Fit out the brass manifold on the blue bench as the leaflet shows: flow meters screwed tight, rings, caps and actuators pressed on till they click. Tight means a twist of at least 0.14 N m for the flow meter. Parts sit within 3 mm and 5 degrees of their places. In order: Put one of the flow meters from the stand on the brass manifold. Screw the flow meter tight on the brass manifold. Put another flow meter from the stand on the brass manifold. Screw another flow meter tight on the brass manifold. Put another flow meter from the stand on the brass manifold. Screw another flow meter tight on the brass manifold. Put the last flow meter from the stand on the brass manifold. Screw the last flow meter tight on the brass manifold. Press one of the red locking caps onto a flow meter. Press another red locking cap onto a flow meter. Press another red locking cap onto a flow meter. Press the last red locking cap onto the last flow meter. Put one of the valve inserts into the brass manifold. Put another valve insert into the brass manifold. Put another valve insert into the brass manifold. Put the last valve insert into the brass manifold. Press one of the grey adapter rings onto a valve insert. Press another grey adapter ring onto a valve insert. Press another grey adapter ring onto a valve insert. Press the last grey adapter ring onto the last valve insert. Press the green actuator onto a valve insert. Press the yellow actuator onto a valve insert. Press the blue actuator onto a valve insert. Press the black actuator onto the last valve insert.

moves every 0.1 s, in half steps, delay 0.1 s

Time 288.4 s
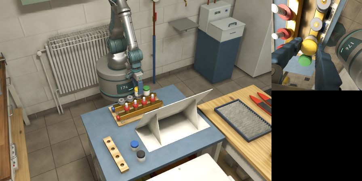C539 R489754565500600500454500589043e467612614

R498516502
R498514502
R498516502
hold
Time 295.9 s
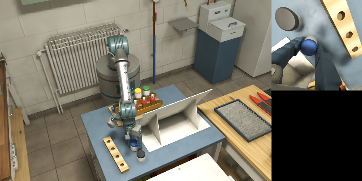C539 R481770470500600499409500542043e467661554

R475434552502526498500
R472434576500528500500
R477432598500526502500
R483432611500520502500
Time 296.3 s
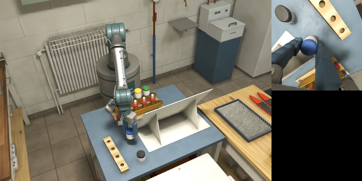C539 R475756485500600499419501559043e464642567

R487434615498514502500
R491438614499510504500
R493440616501508504500
R497442615502506502500
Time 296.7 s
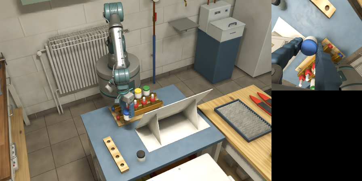C539 R473743509498600496425501566043e462623588

R499448613502504500500
R503468611504502499500
R507488608
R509512612506500497500
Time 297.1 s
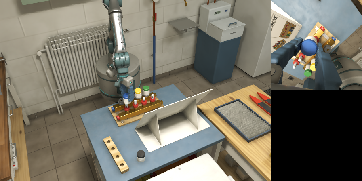C539 R473737533498600497426501567043e460613608

R508528616
R506540602
R505544580502500500500
R503542550
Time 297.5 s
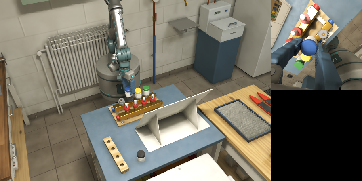C539 R474745554500600499426501568043e459610617

R502534526
R500518512
hold
hold
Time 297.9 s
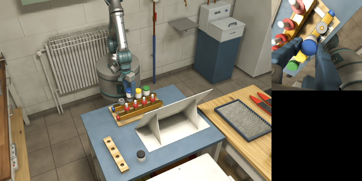C539 R474750557500600499426500568043e460611615

hold
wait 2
R498498500
R498500500
hold
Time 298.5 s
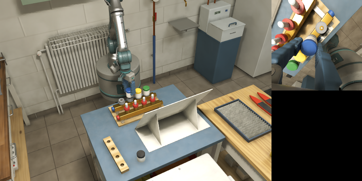C539 R474750557500600500426500568043e460611614

hold
hold
R500508502
R502518502
R502522502
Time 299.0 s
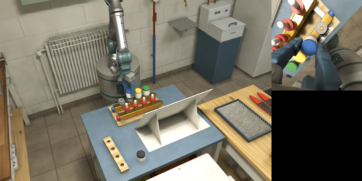C539 R474752557500600500426500568043e461612612

R501518504
R498518502
R498516502
R500514502
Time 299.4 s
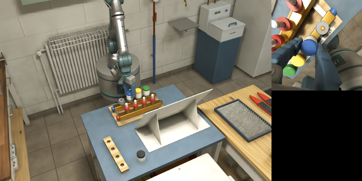C539 R474756557500600500426500568043e462613608

R500516502
hold
R500512502
R500502502
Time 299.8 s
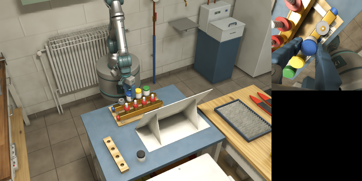C539 R474757557500600499426501568043e462613608

R500492502
R500490502
hold
hold
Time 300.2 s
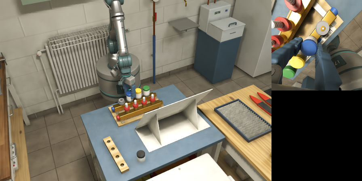C539 R474757557500600499426501568043e462613608

R501496504500500500500
hold
hold
hold
R500498502
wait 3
R500498502500500500510
hold
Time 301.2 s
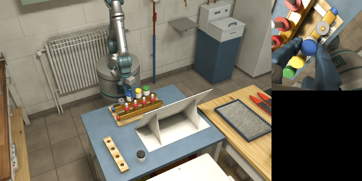C539 R474757557500600499426501568043e462613608

hold
hold
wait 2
R499492504
R497484505
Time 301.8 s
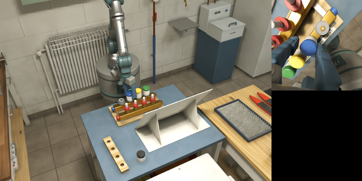C539 R474757557500600499426501568053e462613609

R497462505502500500500
R498442502
R501442494
R503456479
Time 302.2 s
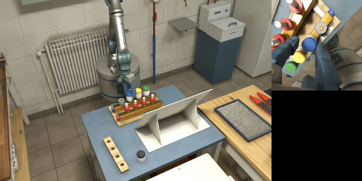C539 R473748557500600500426500568053e459610617

R508470453502498498500
R512482426504496497500
R513492399504496497500
R512498381504496497500
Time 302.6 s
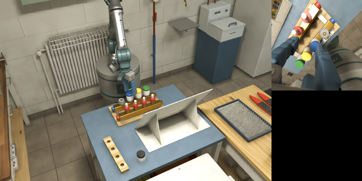C539 R476742545501600502425500566053e461613608

R507504374
R501508371496500501500
R488512368492504503500
R480514369491506505500
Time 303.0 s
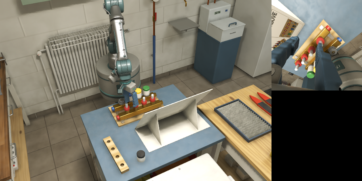C539 R477744517502600503424499565053e463624587

R484518369
R494518370
R509522370498498498500
R525522373500498498500
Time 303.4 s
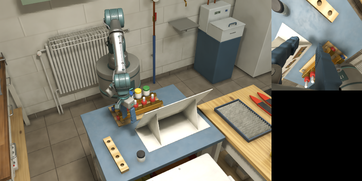C539 R475748488500600501426499567053e463641568

R542526381
R554528392
R556534410496502501500
R551538429494504501500
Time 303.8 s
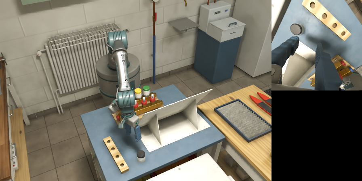C539 R484754463500600502425499566053e469668551

R536538455
R521534477496502501500
R509520493
hold
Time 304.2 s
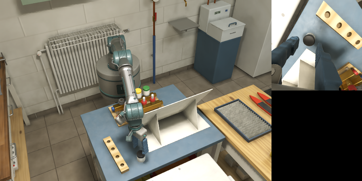C539 R491762454500600501426499568053e472684546

hold
hold
hold
hold
R501496506
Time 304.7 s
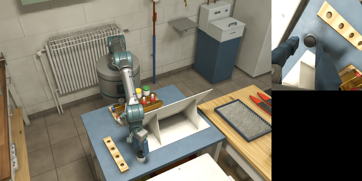C539 R491762454500600500426500568053e472684546

hold
R503496508
hold
R501496506
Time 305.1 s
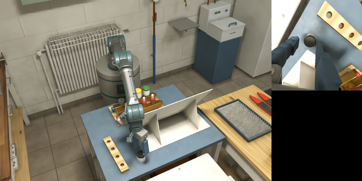C539 R491762454500600500426500568053e472683546

hold
R499510504
R499536504
R499556506
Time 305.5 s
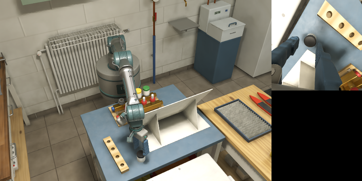C539 R491764454500600500426500568053e472685546

R501558506
R503542504
R504518501
R504500501
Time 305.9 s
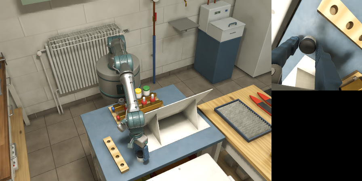C539 R491775454500600500426500568053e473690545

hold
hold
R501498504500500498480
hold
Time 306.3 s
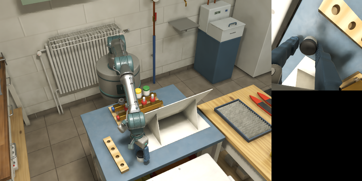C539 R492775454500600500426500568053e473690545

hold
hold
hold
hold
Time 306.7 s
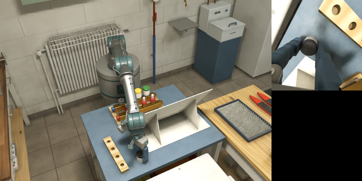C539 R491775453501600500426500568043e472690545

R493476511500502500500
R485456520500506500500
R465446539498512500500
R448454560498518502500
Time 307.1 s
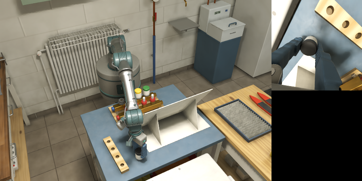C539 R488769457500600499430501571043e470677548

R434454582500520502500
R433456600500520502500
R439452613500516502500
R450448620501510504500
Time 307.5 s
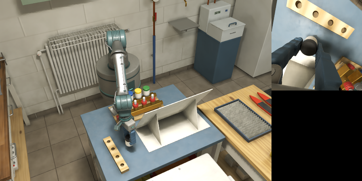C539 R473760477500600498441502580043e463649561

R460446622501504504500
R464450624501500504500
R465454626
R465460628504496501500
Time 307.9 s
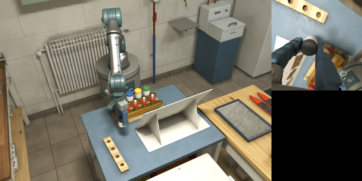C539 R465750503498600496442502582043e459628581

R469468629506494499500
R476476632506494497500
R490484633
R501490629504498497500
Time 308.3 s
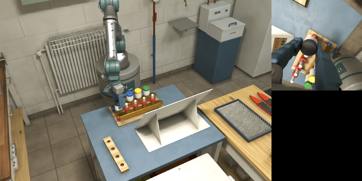C539 R459745531499600497439502580043e456615601

R507500612
R510510589504500499500
R510520557
R506524531
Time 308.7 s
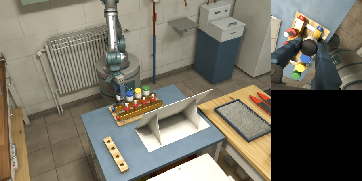C539 R461747550500600499439501580043e456611613

R502516514
hold
hold
hold
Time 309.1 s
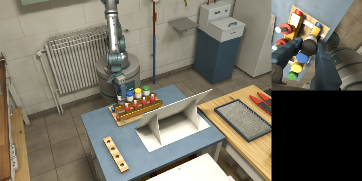C539 R461750552500600500439500579043e456612612

R500498502
hold
R500504502
R502514500
R504520499
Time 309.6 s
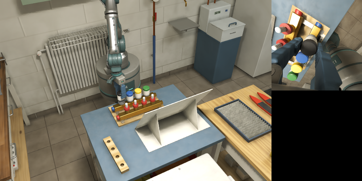C539 R461751552500600500439500579043e456612610

R502522502
R500518502
R501518504
R500516502
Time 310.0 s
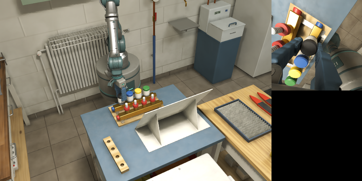C539 R461756551500600500439500579043e456614605

R500514502
R500514502
R500516502
R500510502
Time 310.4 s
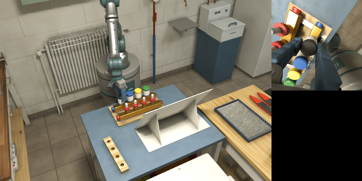C539 R461757551500600499439501579043e456614604

R500498502
R500492502
hold
hold
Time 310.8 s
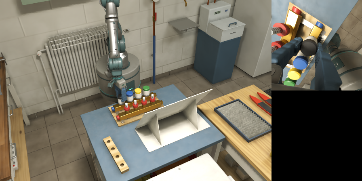C539 R461757551500600499439501579043e456614605

R501496504
hold
hold
hold
R500498502
hold
hold
hold
R500498502500500500510
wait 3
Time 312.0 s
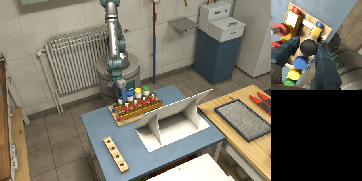C539 R461757551500600499439501579053e456614605

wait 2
R499494504
R499484506
R499460506
R499436504500502500535
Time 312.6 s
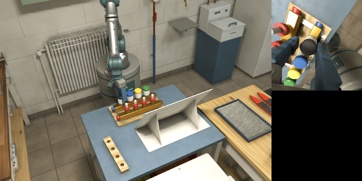C539 R461755552500600500439500579053e456612609

R497420505500508500500
R497412505500518502500
R500412502500534502500
R504416499502548500500
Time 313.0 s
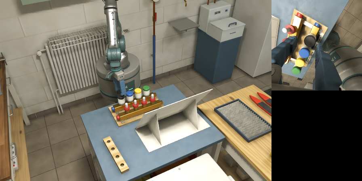C539 R460737552500600499447500585079e455608624

R502426500502542498500
R500438500500528498500
R500466502500516500500
R500492502500510500500
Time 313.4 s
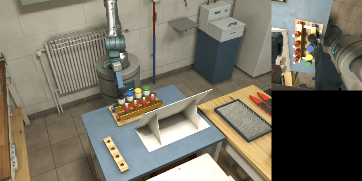C539 R461723552500600499472501596088e454607632

R500502500502506500500
R500500502
hold
hold
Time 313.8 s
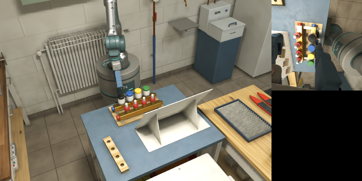C539 R461723552500600500476500597088e454607631

hold
hold
hold
hold
